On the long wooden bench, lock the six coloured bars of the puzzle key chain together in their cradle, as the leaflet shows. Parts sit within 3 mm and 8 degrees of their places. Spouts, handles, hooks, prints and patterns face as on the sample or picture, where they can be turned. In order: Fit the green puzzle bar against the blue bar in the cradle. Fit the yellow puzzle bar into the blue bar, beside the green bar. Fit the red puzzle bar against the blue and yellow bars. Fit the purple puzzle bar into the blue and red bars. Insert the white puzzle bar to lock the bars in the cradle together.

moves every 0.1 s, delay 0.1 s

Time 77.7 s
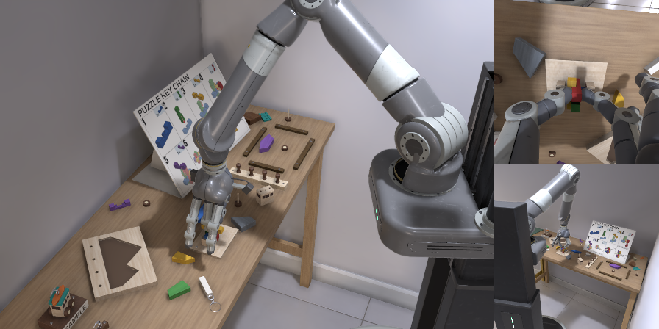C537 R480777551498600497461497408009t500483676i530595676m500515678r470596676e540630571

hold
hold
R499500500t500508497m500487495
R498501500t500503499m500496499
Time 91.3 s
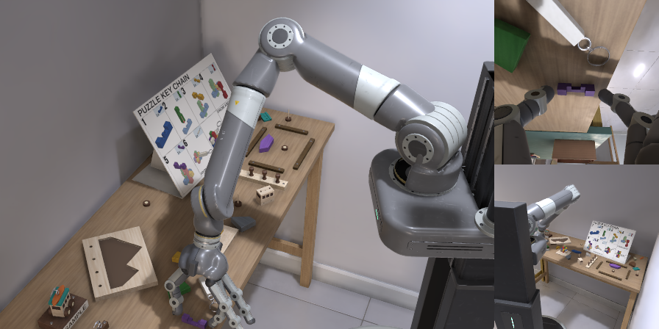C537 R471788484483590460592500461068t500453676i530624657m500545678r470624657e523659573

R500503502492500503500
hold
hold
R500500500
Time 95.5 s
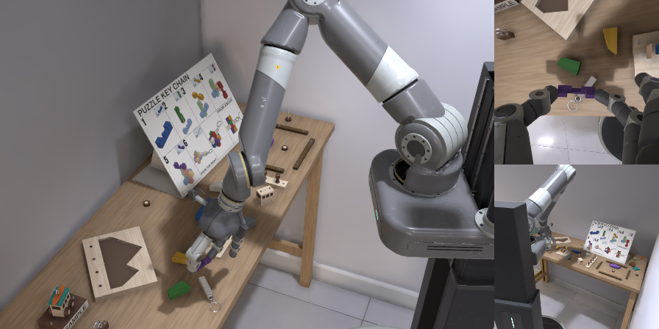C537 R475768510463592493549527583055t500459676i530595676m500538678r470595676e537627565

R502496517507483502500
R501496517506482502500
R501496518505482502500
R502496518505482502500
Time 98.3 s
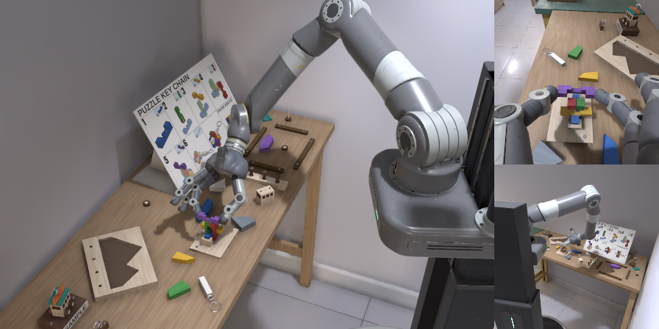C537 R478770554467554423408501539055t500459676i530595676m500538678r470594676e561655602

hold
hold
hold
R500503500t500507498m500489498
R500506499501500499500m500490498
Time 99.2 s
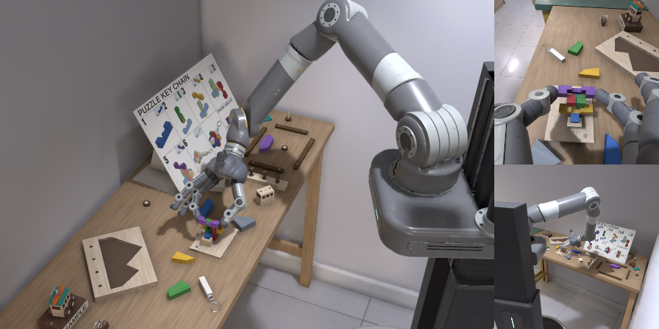C537 R478774554468555423408501539055t500459676i530595676m500538678r470594676e560658603

R501510500i500502499r500502499
R500509501i500502499r500502499
R500508501
R500507501i500502499m500492499r500502499
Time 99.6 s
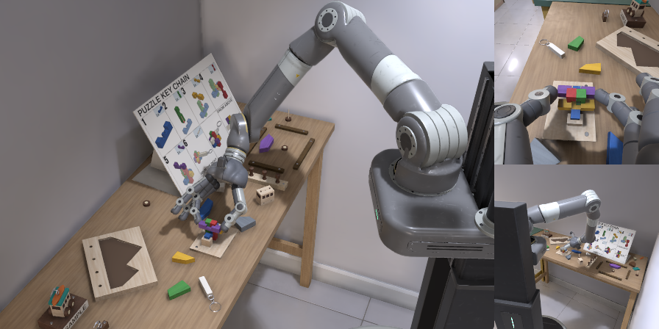C537 R478778554468555423408501539055t500459676i530596676m500538678r470596675e559661604

R500505500i500502499m500493499r500502499
R500504500r500502499
hold
hold
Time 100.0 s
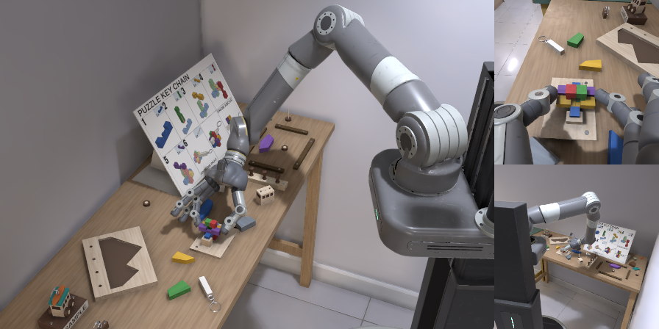C537 R478781555468555423408501539056t500459676i530598675m500538678r470598675e559664604

hold
Rt500504499m500494499
R500501500t500501500m500498500
Rt500499500m500501500
Rt500498500m500502500
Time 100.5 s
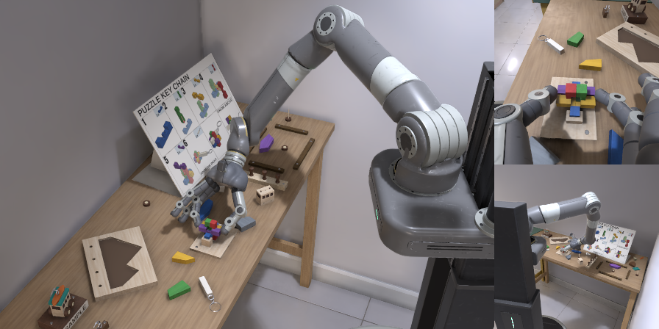C537 R478781555468555423408501539057t500459676i530599674m500538678r470599674e559664604

Rt500497500m500503500
Rt500495500m500504500
Rt500488500i500513493m500512500r500513493
Ri500516490m500512500r500519488
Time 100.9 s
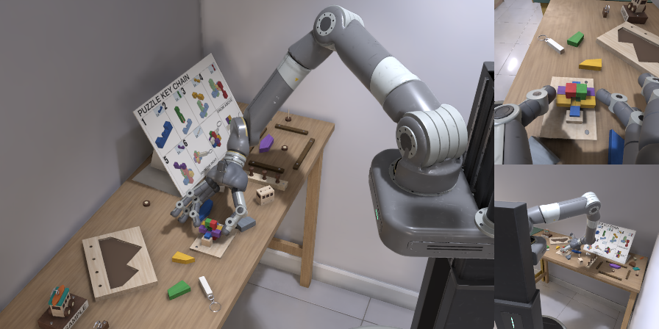C537 R478781555468555423408501539062t500456676i530599674m500541678r470599674e559664604

Ri500516490r500519488
Ri500514489r500514489
R501498500t500506500i500512490m500494500r500510492
R501491500t500512500i500509493m500488500
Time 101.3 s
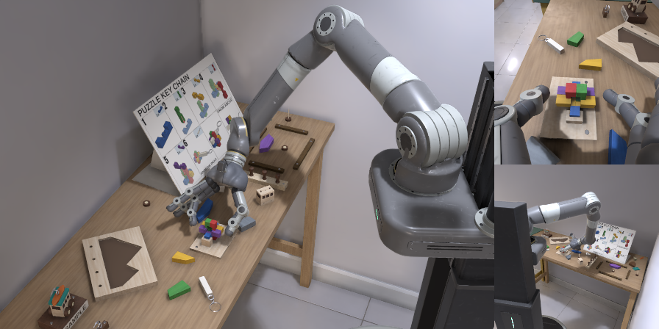C537 R478781555468555423408501539083t500446676i530618662m500552678r470620661e559664604

R501484501t500512500
R500481501t500512500m500488500
R500481501t500512500m500488500
R500487498502499500500t500512500m500487500
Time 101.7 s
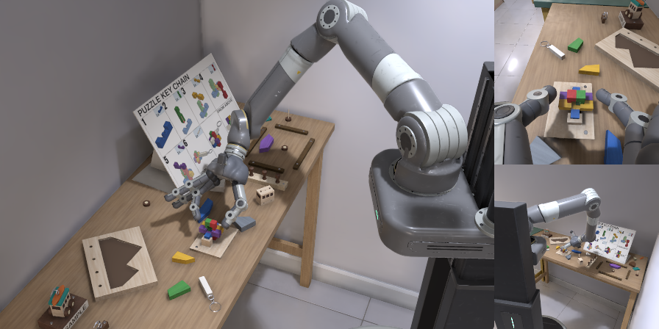C537 R478775555468555423408501539057t500458676i530625657m500539679r470624657e560659603

R499493494505498499500t500512500m500487500
R496497487510497497500t500512500m500493500
R495498482515496495500t500504499i500499501m500494498r500499501
R496499480517495495500t500503500i500499500m500496500r500501500
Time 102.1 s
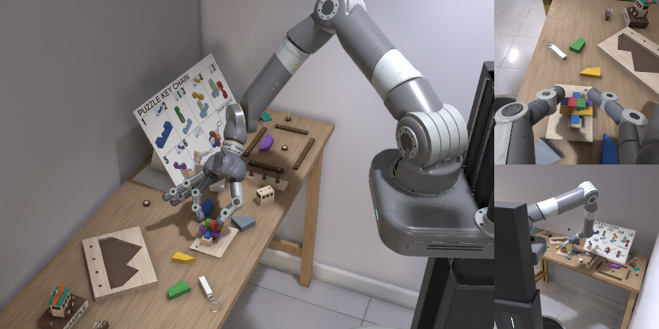C537 R477772552472564429407500536031t500472676i530625657m500526679r470624657e558651599

R497500480517495495500t500502500m500496499r500500501
R497500480517494496500t500505499i500498502m500492498r500496503
R496501479517492496500t500501500i500503497m500498500r500499500
R496501476516492497500t500504499i500503497m500494499r500498502
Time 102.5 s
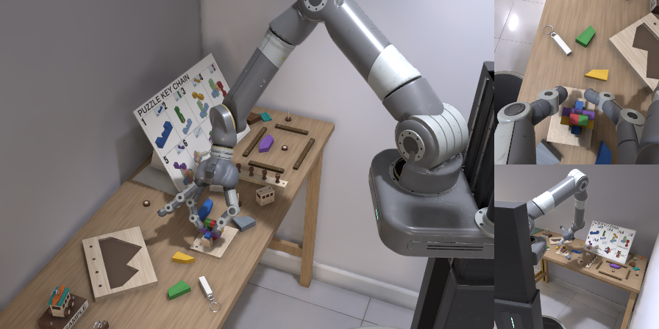C537 R476772543483582445404499528022t500475675i530620661m500520677r470622659e546636583

R497502475516491497500t500499500i500504496m500502501r500503498
R498502475516491497500t500500501i500505496m500503501
R498502475515490498500i500505496
R499503474514490498500i500505496
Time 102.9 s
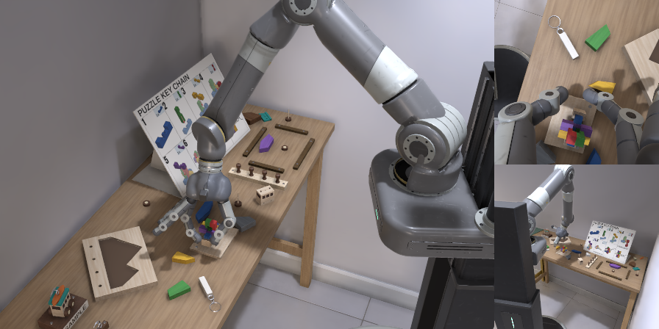C537 R475774534492592462401498516021t500475675i530620661m500520677r470624658e535627562

R499503474514490498500
R500503474514489499500
R501503475514489499500
R502502476514489500500
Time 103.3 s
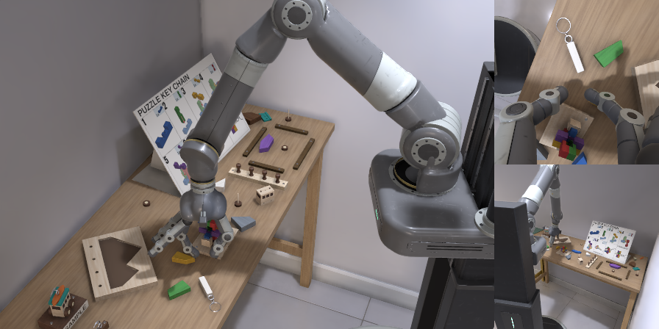C537 R475775522499599483400499498024t500475676i530625657m500522678r470625657e527623539

R502502476513488500500
R503503477513488501500
R504503479513488502500
R505503481513488502500
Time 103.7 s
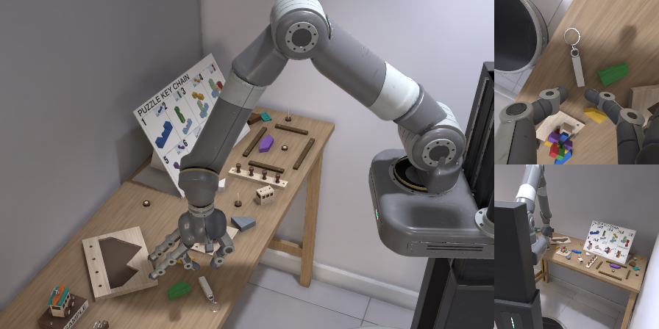C537 R475776514500600500402500483024t500475676i530625657m500522678r470625657e525622516

R506503483513489503500
R506504484512489504500
R506504486511490505500
R506504490509493504500
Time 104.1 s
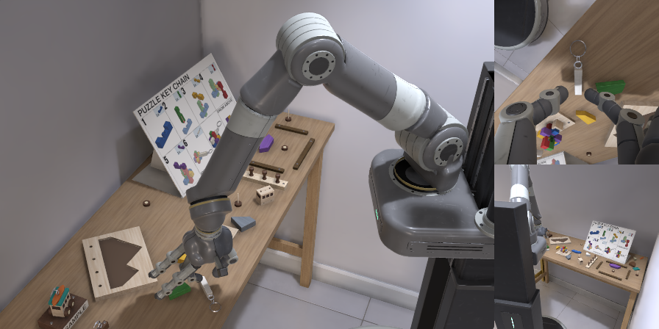C537 R477778505493598520407500464024t500475676i530625657m500522678r470625657e529623494

R504504493506495503500
R502503497
R501503499501499501500
hold
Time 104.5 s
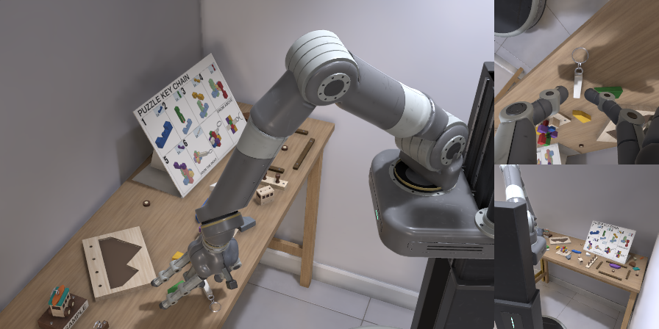C537 R479779503488596526409500458024t500475676i530625657m500522678r470625657e532625481

hold
hold
R500501500
R499506499
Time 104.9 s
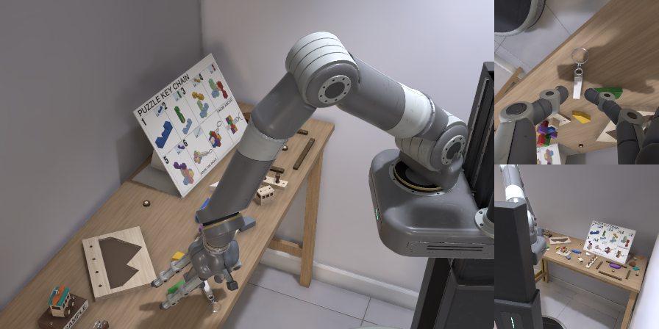C537 R479779503487596526409499458024t500475676i530625657m500522678r470625657e533625480

R498512497500501499500
R498515498
R499515499500501500500
R500512499
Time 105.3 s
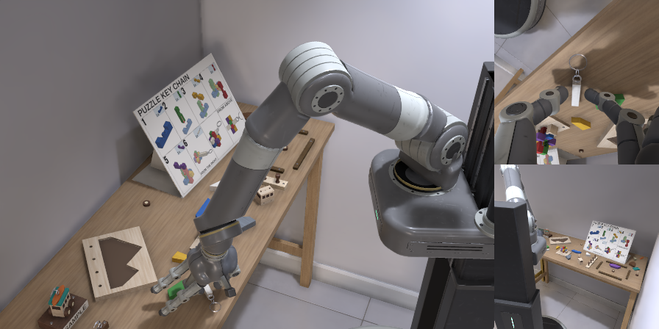C537 R478785502489596527409500459024t500475676i530625657m500522678r470625657e530629479

R501509500
R500505500
hold
hold
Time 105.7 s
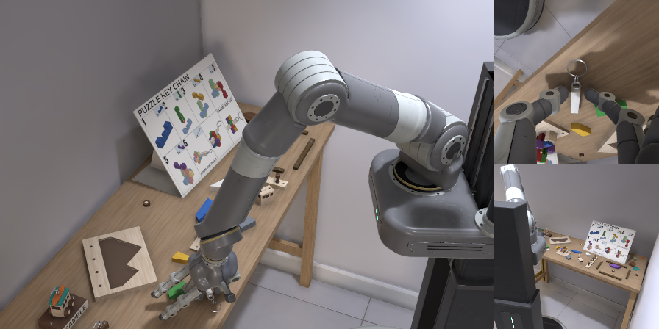C537 R478788502488596527409500459024t500475676i530625657m500522678r470625657e528633477

hold
R500501500t500506500m500495500
R500503500
Rt500506500m500495500
Rt500506500m500495500
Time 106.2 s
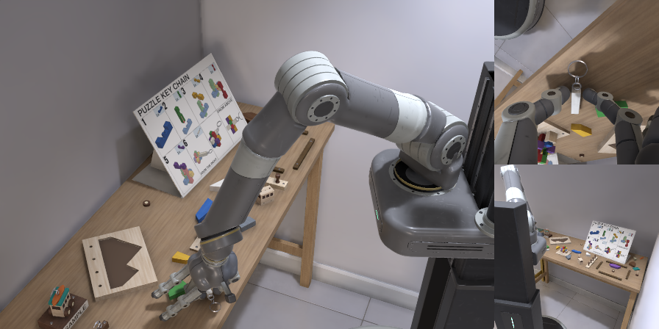C537 R478788502488596527409500460019t500477676i530625657m500519678r470625657e528633477

Rt500506500m500495500
Rt500506500m500495500
Rt500503499m500498499
Rt500505497i500497503m500494497r500499501
R498501500t500508496i500493506m500489495r500495505
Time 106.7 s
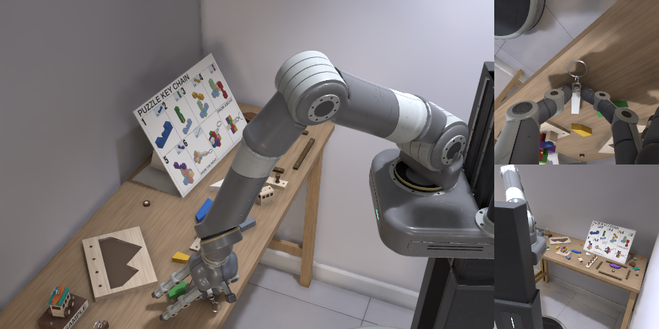C537 R478788502489596527409501460011t500481677i530625657m500516679r470625657e528633477

R499494500t500509496i500493506m500488495r500491508
R500486500t500507497i500492506m500490496r500491507
R500485501t500504499i500492506m500494498r500492506
R499489502t500503499i500492506m500495498r500494505
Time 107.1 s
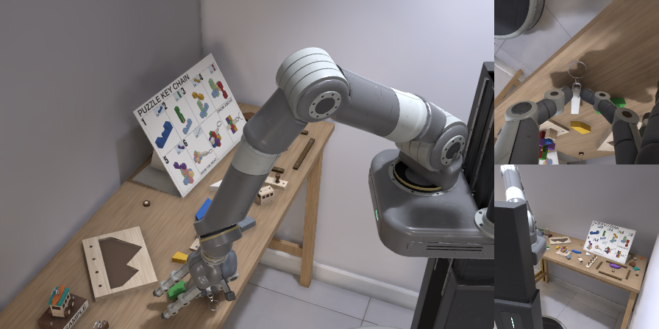C537 R478786502488596527409500459010t500482676i530618663m500515678r470617663e529631478

R498492505498497502500i500492505r500494504
R497490508495492504500i500495503r500496502
R498489512493488505500m500494498r500499500
R498488516493485506500t500505498i500496502m500493497r500498501
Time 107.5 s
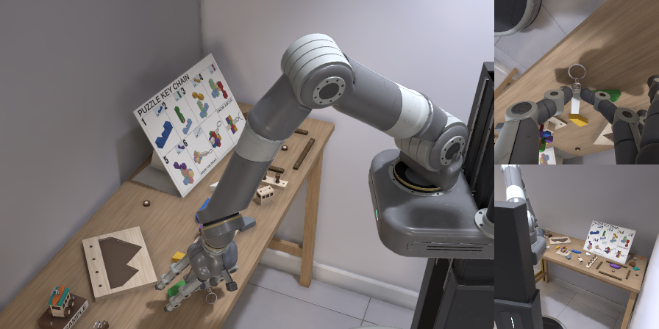C537 R477782503485596524410497456010t500482676i530609669m500516678r470610668e531626483

R499488517494483506500i500494503m500491497r500493504
R500488518496482506500t500506498i500493504r500492505
R500488520497482506500t500507498i500492504m500489496r500492505
R500487521498482506500t500508497i500493504m500488495r500493504
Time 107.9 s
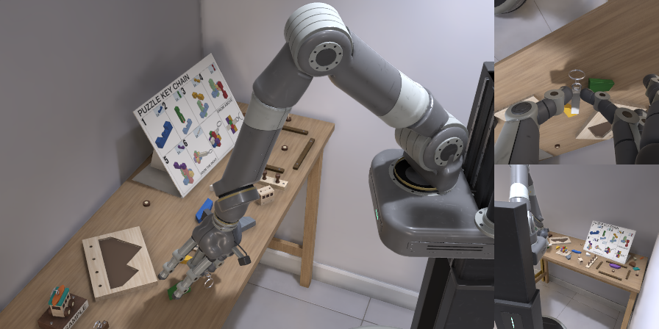C537 R476777509473596510424485437010t500482676i530604671m500515678r470606671e532618496

R501486523499482506500i500494503
R502486523501482505500r500497501
R502486524502482504500r500498501
R501487524502482504500
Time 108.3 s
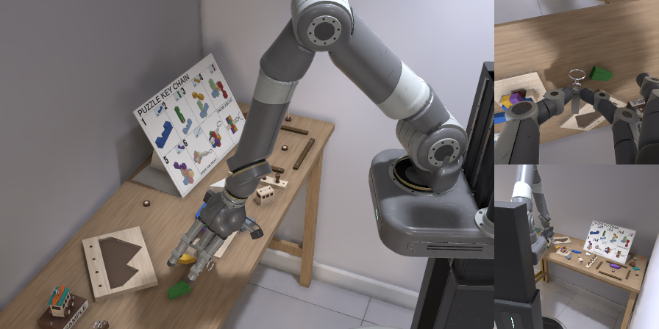C537 R477770520462592499449478417009t500482676i530596676m500515678r470598675e535613509

R502488525503481504500r500497501
R503488526503481504500
R503489525503482503500e508494522
R503490525504482503500
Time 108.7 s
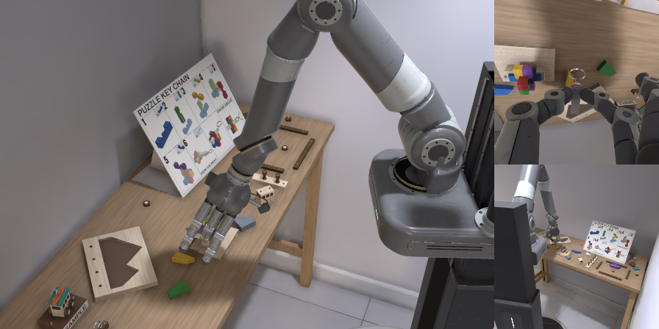C537 R478764531458590491477479405009t500482676i530596676m500515678r470595676e539609522

R503491524505482502500
R504492524505482502500
R503493524504481502500
R503494523505481501500
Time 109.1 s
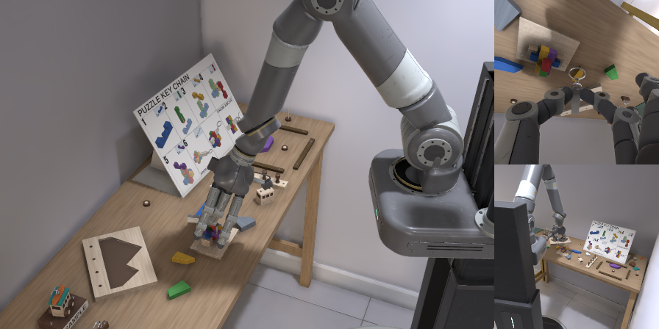C537 R479760541458590485505486401009t500482676i530596676m500515678r470594676e542608529

R504496522505482501500
R504497521505482501500
R504498521505482500500
R503499520504482500500
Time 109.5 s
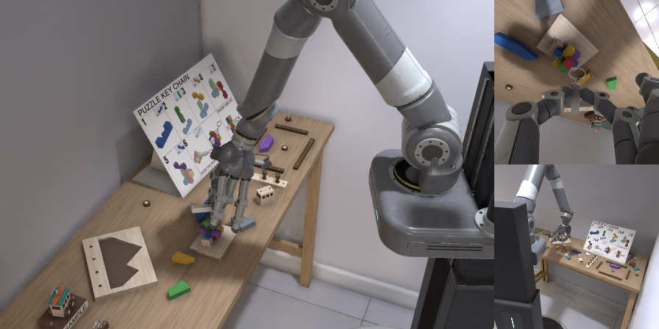C537 R481758551462590480533493406009t500482676i530596676m500515678r470594676e542608533

R503501518504481500500
R503503518505481499500
R503505517505482499500
R503505516504482499500
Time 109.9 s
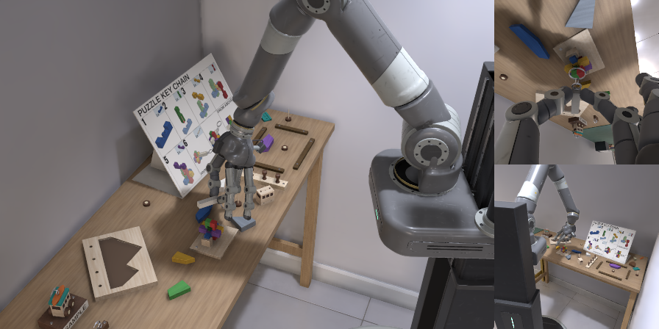C537 R483758559469592476559499419009t500482676i530596676m500515678r470594676e539611536

R503507515504482498500
R503509516504482498500
R503514516503482498500
R503518516503482498500
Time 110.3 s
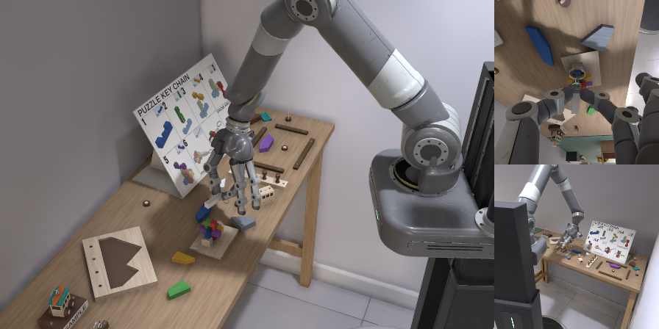C537 R485761565477594474577501436009t500482676i530596676m500515678r470594676e535616539

R503522513503486498500
R502523510502491499500
R501521506501495499500
R501516504500497500500
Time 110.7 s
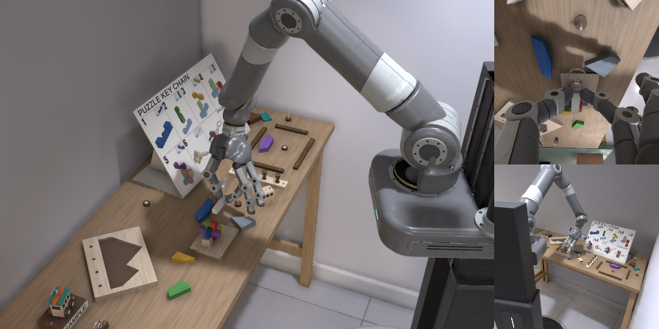C537 R486771572487595473591501458009t500482676i530596676m500515678r470594676e528624543

R501509502t500506498i500499500m500490497
Rt500504499i500501500m500494498r500502499
Rt500503499i500505498m500495498r500506497
Ri500508496r500509496
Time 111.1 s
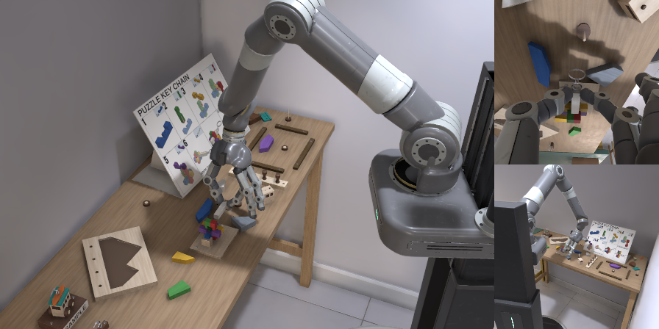C537 R487775573487595473592501460010t500482676i530595676m500515678r470594676e526628545

R499501499501500500500i500508496r500509496
R497506496502500499500i500507496r500507496
R496510494502499498500
R496508493502499498500
